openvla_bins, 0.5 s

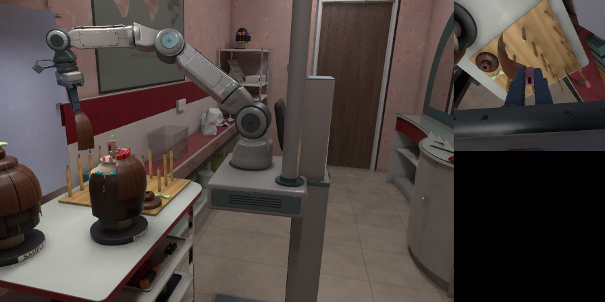R -535 -158 1183, 4 92 39, -71 -25 66, 12. Base. Camera 1355, 2 -96 -27

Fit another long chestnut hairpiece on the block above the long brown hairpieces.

166 123 41 124 178 139 15 128 128 128
